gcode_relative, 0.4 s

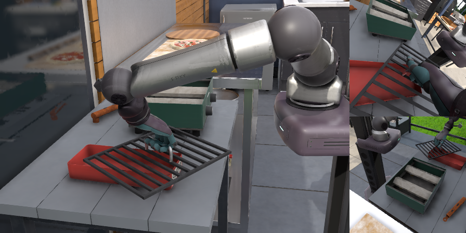R 504 163 897, 18 -5 -98, -67 -74 -9, 0, tips 55 100 78, 22 54 85, 5 53 83, -12 51 82, -30 56 83. Base. Camera 372 1033 1345, 6 -93 -37, -100 -5 -4

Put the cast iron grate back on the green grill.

G91 G1 X-2.6 Y-39.8 Z54.2 A-0.2 B-0.3 C3.5 S0.0
M100 (index) 0.2 -1.0 0.1
M100 (middle) 0.1 -0.5 -1.4
M100 (ring) 0.0 -0.7 -1.5
